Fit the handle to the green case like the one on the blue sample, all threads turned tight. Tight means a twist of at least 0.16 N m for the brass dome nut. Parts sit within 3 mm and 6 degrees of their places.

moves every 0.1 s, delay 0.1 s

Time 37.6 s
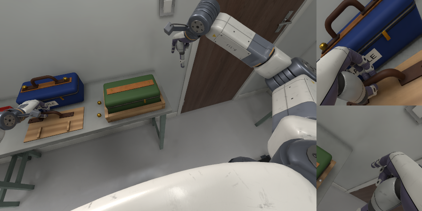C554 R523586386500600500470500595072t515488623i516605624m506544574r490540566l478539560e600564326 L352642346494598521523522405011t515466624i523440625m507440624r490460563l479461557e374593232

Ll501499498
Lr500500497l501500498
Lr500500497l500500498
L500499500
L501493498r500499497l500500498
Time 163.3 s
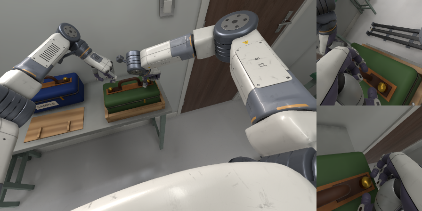C554 R488622382500600500542500591020t517522606i517571608m506543574r490541564l479539557e554541342 L440607367501600500403501522020t517478606i517429608m506456574r490460566l478461559e406562297

R501500500499457500500r500500502l500500502
R501501500500456501500
R500500500500455501500r500499501
R500500500500454501500
R500500500500460501500e520495495
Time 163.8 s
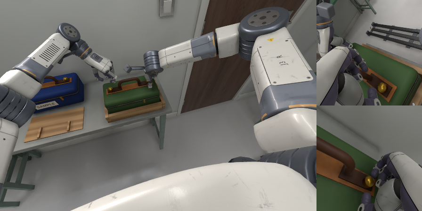C554 R488621382501600499465501594020t517523606i517571608m506543574r490540566l479539559e572539339 L440607367501600500403501522020t517478606i517429608m506456574r490460566l478461559e406562297

R500500500500471501500
R500499500500483500500
R500500500500493500500i500499500
hold
hold
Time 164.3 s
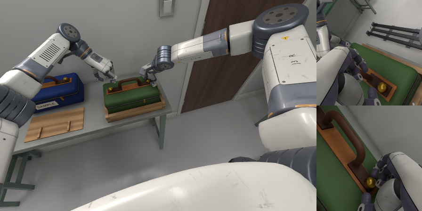C554 R488621382500600500433500574020t517523606i517572608m506543574r490540566l479539559e575538338 L440607367501600500402501522020t517478606i517429608m506456574r490460566l478461559e406562297

hold
R499500503
R497500506t500505500
R497500505
hold
hold
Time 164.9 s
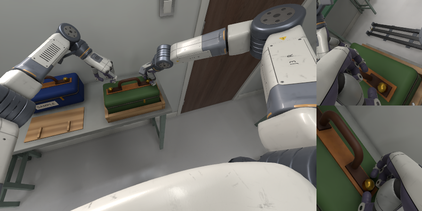C554 R487621384500600500433501575016t517527606i517571608m506543574r490540566l479539559e574538339 L440607367501600500403501522020t517478606i517429608m506456574r490460566l478461559e406562297

R500500500t500501500
Rt500501500
Rt500499500i500497499
Rt500503498i501492497m500500498r500501498l500500498
Rt501502500i501495500m501500500r500501500l500500501
Ri500496501m500500501l500500501
Rt500497501i500497502r500500501l500500501
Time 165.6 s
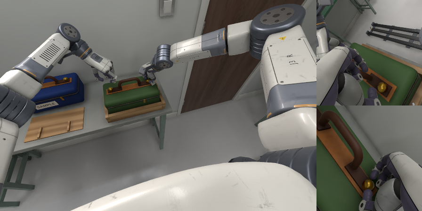C554 R487621384500600500433500575010t517530606i518565607m506543573r490541565l479539559e574538339 L440607367501600500403501522020t517478606i517429608m506456574r490460566l478461559e406562297

Ri500496501
Rt499498500i500499500
Rt500506498i501494497m500501498r500500499l500500499
Rt501512496i502489494m500500497r500500497l501500497
Rt502515494i503486492m500500497
Rm500500497r500500497
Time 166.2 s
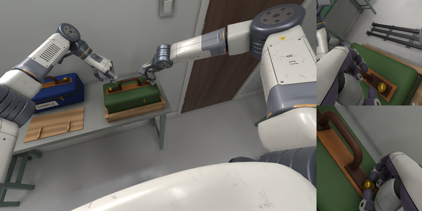C554 R487621384500600500433500575008t517530606i518563608m506543572r490541564l479539557e574538339 L440607367501600500403501522020t517478606i517429608m506456574r490460566l478461559e406562297

Rt502515493i503485492m500500497r500500497l501501497
R500501500500501501500m500500497
R500501500500507501500m500500497r500500497
R500501500500513500500m500500497r500500497l500500498
R500501500500517500500
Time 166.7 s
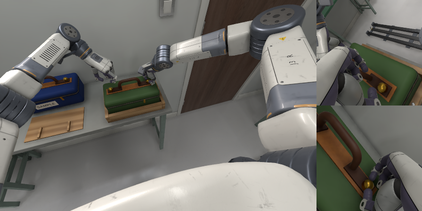C554 R487621384500600500441500581008t516531606i518563608m506543567r490541560l479540554e573538339 L440607367501600500403501522020t517478606i517429608m506456574r490460566l478461559e406562297

R500501500501516500500m501500497r500501497l500500498
R500501500500510500500
R500501500500504500500
Rm500501498r499501499l500501499
hold
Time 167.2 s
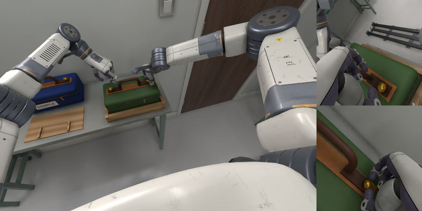C554 R487621384499600500454499589007t515531606i518563608m507544564r490542557l479540552e572539339 L440607367501600500403501522020t517478606i517429608m506456574r490460566l478461559e406562297

R500501500500502499500
R500501500500509499500
R500501500500515500500
R500501500500511500500
R500501500500505500500
